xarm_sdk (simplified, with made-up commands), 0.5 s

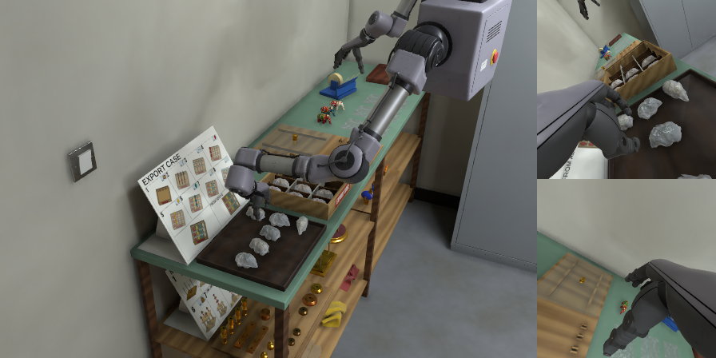R 508 -298 345, 0 0 -100, 100 0 0, 96, tips 15 -12 123, 26 105 124, 5 106 125, -16 106 122, -40 102 103. L 406 431 98, 3 -12 -99, -26 96 -12, 25, tips 15 -19 124, 23 -74 125, 5 -43 74, -11 -40 66, -27 -37 59. Base. Camera -467 1587 1081, 51 -69 -51, -81 -59 0
right.set_servo_cartesian([507.5, -298.2, 345.1, 180.0, -0.1, 90.0])
right.set_gripper_position(850)
right.move_thumb(15.0, -12.1, 123.1)
right.move_index(25.9, 105.4, 124.4)
right.move_middle(5.0, 106.3, 125.3)
right.move_ring(-16.1, 106.2, 121.7)
right.move_little(-39.7, 102.0, 103.2)
left.set_servo_cartesian([406.0, 431.0, 97.6, -172.8, 0.0, -165.1])
left.set_gripper_position(217)
left.move_thumb(14.8, -18.8, 124.1)
left.move_index(22.9, -73.6, 125.4)
left.move_middle(5.0, -43.2, 74.2)
left.move_ring(-11.3, -40.4, 65.9)
left.move_little(-27.0, -37.5, 59.2)
base.move(0.0, 0.0, 0.0)

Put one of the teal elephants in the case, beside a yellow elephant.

right.set_servo_cartesian([507.3, -298.6, 345.1, 180.0, 0.0, 90.0])
right.move_thumb(15.0, -12.0, 123.1)
left.set_servo_cartesian([408.2, 440.3, 96.6, -173.0, 0.0, -165.6])
left.set_gripper_position(219)
left.move_thumb(14.8, -18.4, 124.4)
left.move_index(22.5, -73.6, 125.3)
left.move_middle(5.0, -43.2, 74.3)
left.move_ring(-11.5, -40.6, 65.8)
left.move_little(-27.1, -37.5, 59.1)
base.move(0.2, 0.6, 0.1)
